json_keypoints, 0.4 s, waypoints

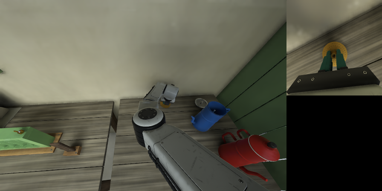R 937 -77 23, 32 -13 -94, -38 -92 0, 17. Base. Head -10 50. Camera 518 182 654, 63 -11 -77, -17 -98 0
{"arm": {"points": [898.6, -61.8, 135.9, 944.1, -60.1, 23.3, 929.7, -94.5, 23.2]}, "base": [0.0, 0.0, 0.000], "head": [-0.174, 0.873]}

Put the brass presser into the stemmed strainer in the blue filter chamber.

{"arm": {"points": [898.7, -61.8, 152.4, 941.0, -67.9, 39.8, 933.2, -86.7, 39.8]}, "base": [0.2, -0.1, 0.000]}
